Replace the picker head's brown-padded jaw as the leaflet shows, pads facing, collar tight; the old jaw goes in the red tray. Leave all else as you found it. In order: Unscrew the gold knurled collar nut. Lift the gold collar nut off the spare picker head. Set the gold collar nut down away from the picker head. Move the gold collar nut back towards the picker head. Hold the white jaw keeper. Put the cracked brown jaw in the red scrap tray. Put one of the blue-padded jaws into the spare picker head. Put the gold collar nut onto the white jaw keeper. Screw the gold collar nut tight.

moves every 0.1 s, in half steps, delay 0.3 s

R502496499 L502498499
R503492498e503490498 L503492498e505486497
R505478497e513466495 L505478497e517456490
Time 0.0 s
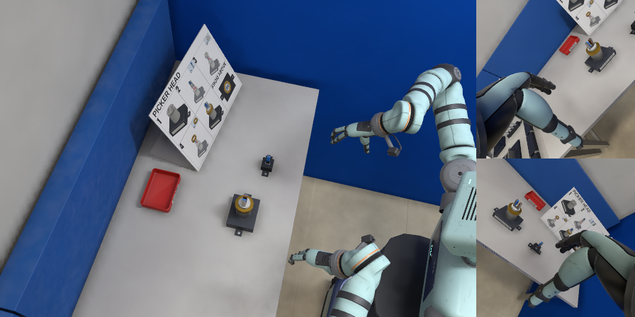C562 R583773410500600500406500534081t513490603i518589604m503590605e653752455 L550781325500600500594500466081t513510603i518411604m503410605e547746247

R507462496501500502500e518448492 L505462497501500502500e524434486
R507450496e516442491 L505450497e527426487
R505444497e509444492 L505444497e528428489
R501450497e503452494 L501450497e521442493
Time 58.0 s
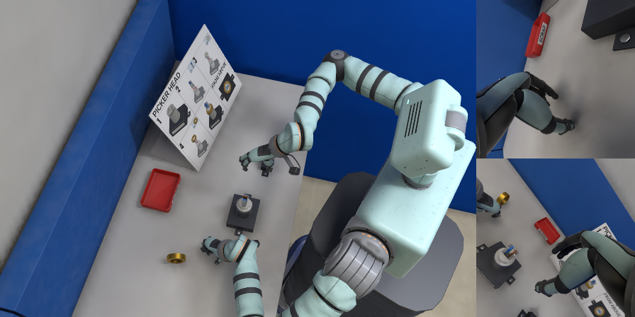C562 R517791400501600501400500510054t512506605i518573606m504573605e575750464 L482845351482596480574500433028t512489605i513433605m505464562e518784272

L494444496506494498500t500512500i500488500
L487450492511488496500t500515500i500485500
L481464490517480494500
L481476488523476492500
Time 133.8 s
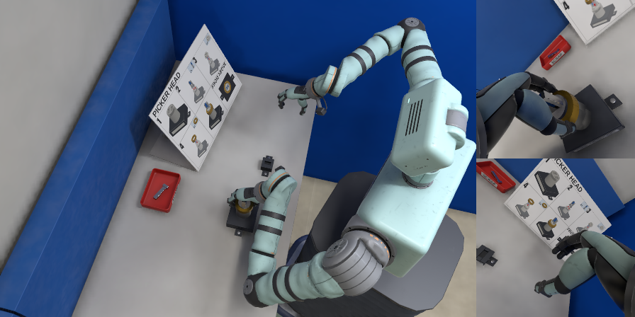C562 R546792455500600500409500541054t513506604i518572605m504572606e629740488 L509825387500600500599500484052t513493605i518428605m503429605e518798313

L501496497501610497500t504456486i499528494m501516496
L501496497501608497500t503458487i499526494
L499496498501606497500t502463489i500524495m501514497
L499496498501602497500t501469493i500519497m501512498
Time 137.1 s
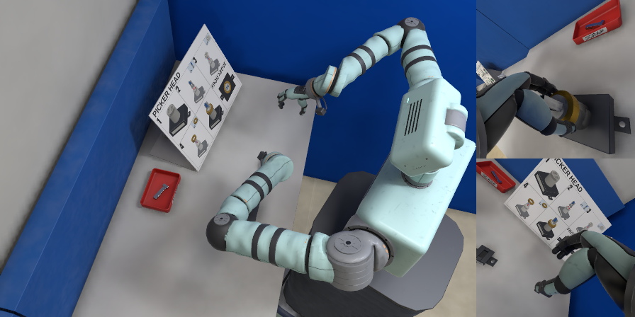C562 R546792455500600500409500541054t513506604i518572605m504572606e629740488 L509826387500600500586500551051t513493605i518429605m504428606e494760339

Lt500502500i500499500m500499500
Lt500502500i500499500m500499500
Lt500503500i500498500m500498500
Lt500506500i500494500m500494500
Lt500504500i499494500
Li499497500m500497500
Li499501500m500501500
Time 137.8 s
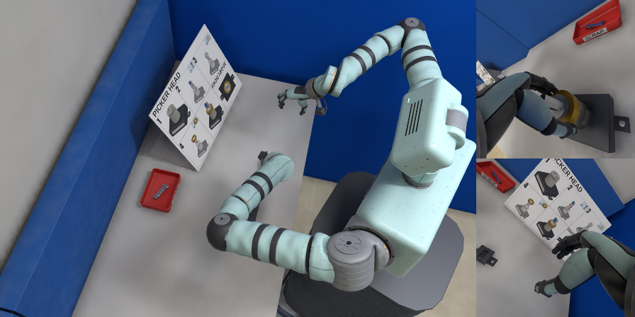C562 R546792455500600500409500541054t513506604i518572605m504572606e629740488 L509825387500600500586500551057t513495605i519426605m504426606e494760339

hold
L501498497
L501500497500486500500t500499500e502504506
L501498497500464500500
L499498498500440500500m500500499
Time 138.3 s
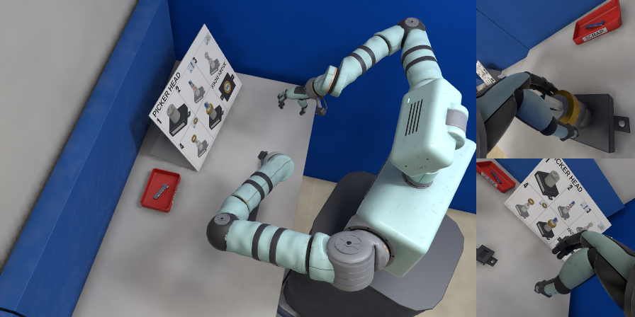C562 R546792455500600500409500541054t513506604i518572605m504572606e629740488 L509825387500600500586500551064t513499605i518422605m504422606e494760339

L499496498500416500500
L501496497500402500500
L501496497500398500500
L501496497500398500500
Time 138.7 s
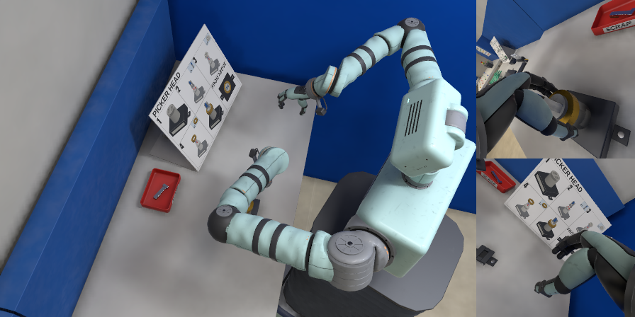C562 R546792455500600500409500541054t513506604i518572605m504572606e629740488 L509826387500600500564500577063t513498605i518423605m504423605e495757343

L499496498502398499500
L499496496502398499500
L501498496501398497500
L501498497499398498500
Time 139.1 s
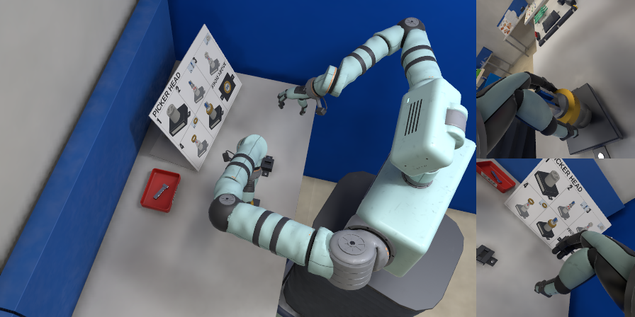C562 R546792455500600500409500541054t513506604i518572605m504572606e629740488 L509825387499600500492500600063t513498605i518423605m504423605e496752348

L499498496500398500500
L499498496502398499500
L501498496502398499500
L501498496502400499500
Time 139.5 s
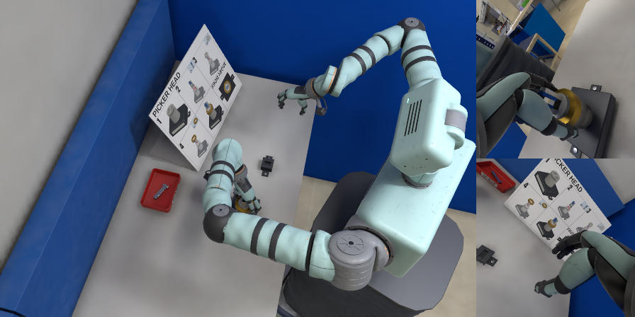C562 R546792455500600500409500541054t513506604i518572605m504572606e629740488 L509825387500600499424500565063t513498605i518423605m504423605e493752341

L501498496502400499500
L501498496502398499500e493494415
L501498496503398501500
L501498496503400501500
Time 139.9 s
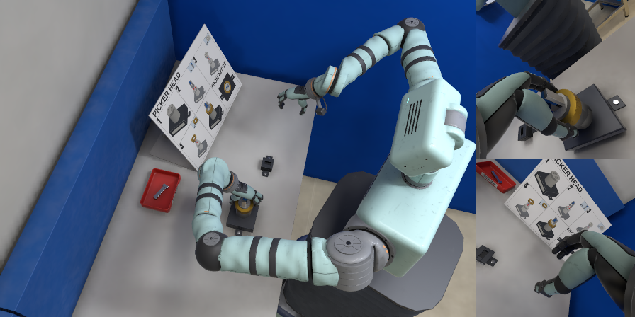C562 R546792455500600500409500541054t513506604i518572605m504572606e629740488 L509825387500600499400500493063t513498605i518423605m504423605e489753325

L501498497501404502500
L503498497501410502500
L508496497502420499500e504500464
L510496498504426499500e519560446
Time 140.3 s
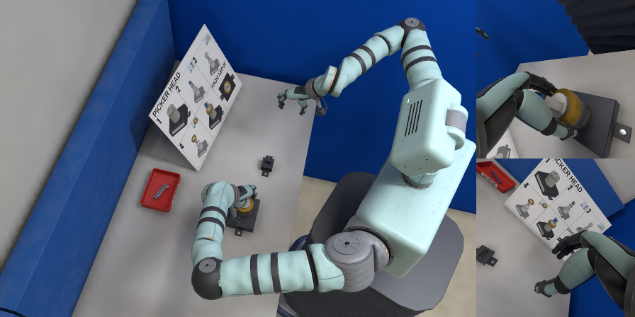C562 R546792455500600500409500541054t513506604i518572605m504572606e629740488 L508826387500600498434499425063t513498605i518423605m504423605e487750308

L506498498503418501500e530590449
L501496497501406504500
L499494498502398506500
L498496501502396506500
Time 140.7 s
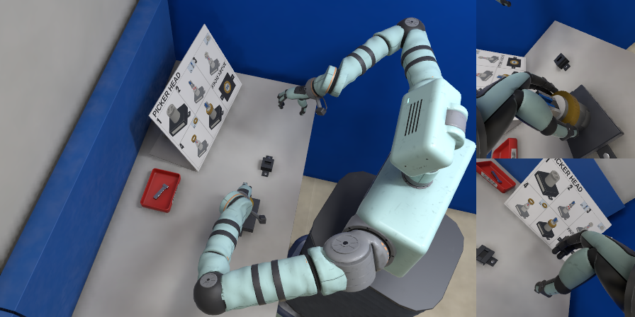C562 R546792455500600500409500541054t513506604i518572605m504572606e629740488 L509826387502600498490498401063t513498605i518423605m504423605e489751300

L501496502501396504500
L503496501499398504500
L502494499499410504500e549582559
L501494497499428504500
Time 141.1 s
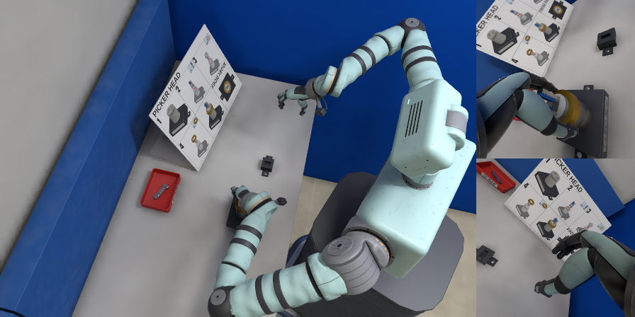C562 R546792455500600500409500541054t513506604i518572605m504572606e629740488 L509826387502600499562498421063t513498605i518423605m504423605e496770298

L501496497498454505500
hold
hold
L501498497501500502500
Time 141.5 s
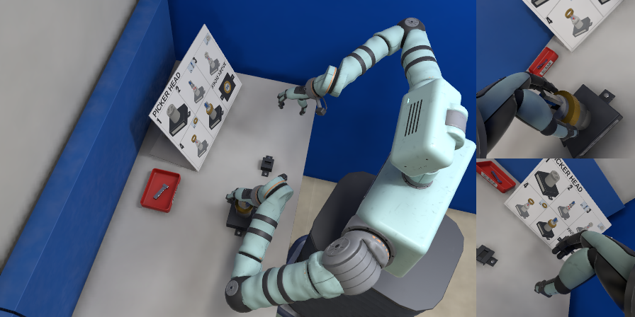C562 R546792455500600500409500541054t513506604i518572605m504572606e629740488 L509826387502600501596498471063t513498605i518423605m504423605e506788308

hold
Lm500501500
Lt500496500i500505500m500505500
hold
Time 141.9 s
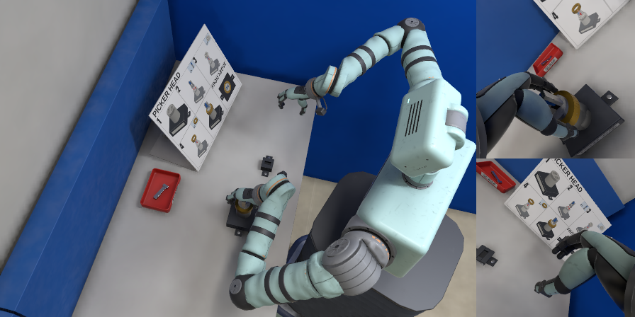C562 R546792455500600500409500541054t513506604i518572605m504572606e629740488 L509826387500600500597500475063t513498605i518423605m504423605e509791310

Lt500496500m500505500
Lt500496500i500505500m500505500
Lt500501500i500505500
Lt500491500i500505500m500503500
Lt501474497i500515499m500507499
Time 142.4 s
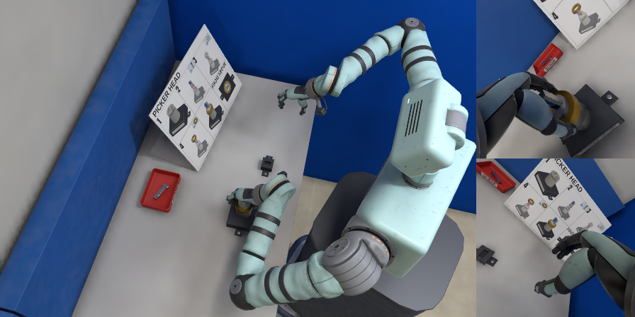C562 R546792455500600500409500541054t513506604i518572605m504572606e629740488 L509826387500600500597500475056t513496605i518427605m504427605e509791310

Lt503458489i499525495m500512497
Lt503457487i499527494m500514497
Lt503457486i499529493m500517496
Lt502460488i499527494m500516497
Lt502464490i499524495m500514497
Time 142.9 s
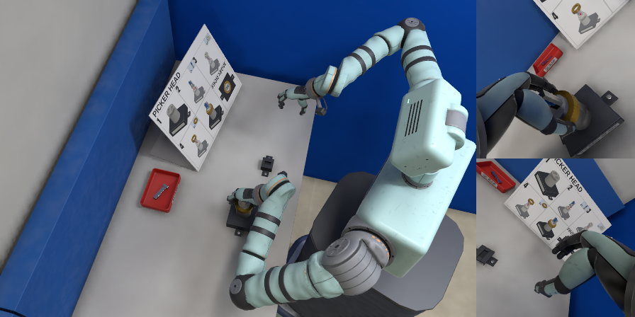C562 R546792455500600500409500541054t513506604i518572605m504572606e629740488 L509826387500600500597500475050t514492605i518430605m504429605e509791310

Lt501472494i499519497m501511498
Lt500480497i499513498m501508499
L501498497500514500500t499485498i499510499m501506499
L501498497500536500500t499489499i499507500m500505500
L501496497500562500500t499491500i500505500m500504500
L501496497500584500500t499489500i500506500e445416448
L501498497502596499500t500482498i500511499m501507499
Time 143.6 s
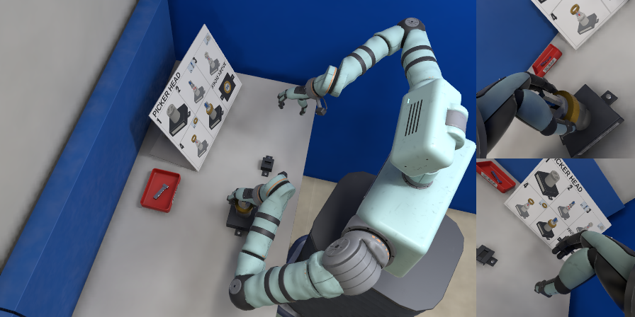C562 R546792455500600500409500541054t513506604i518572605m504572606e629740488 L509826387500600500597500474051t514493605i518430605m504429605e508789310

L501498497501600497500t501471495i499518497m501510498
L501498497499600498500t503459489i499526495m501515497
L501498497499600498500i499525495
L499498498501594497500t502462490i499524495
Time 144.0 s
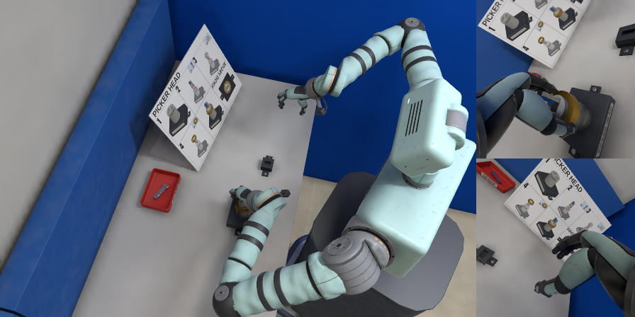C562 R546792455500600500409500541054t513506604i518572605m504572606e629740488 L509826387500600500565500424052t513494605i518430605m503429605e497774300

L499496498501582497500t502465492i499522496m500513498e467406539
L499496498501574497500t501472494i499517497m500510498
L496498499500572500500t501480497i500512499m500508499
L496496501500572500500t500486498i500509499m501506499e496504531
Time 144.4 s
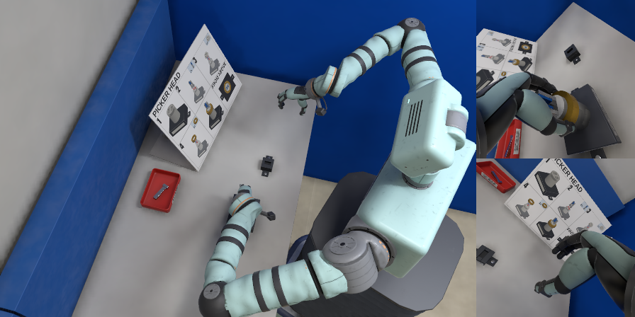C562 R546792455500600500409500542054t513506604i518572605m504572606e629740488 L509826387500600499496499400050t513493605i518430605m504430605e490756298

L498496501499576498500t497490500i499507500m501504500
L500496500501586497500t496490500i499506500
L500496500501596497500t496488499i499508499m500505499
L501496502500600500500t496480498i499513499m500508499
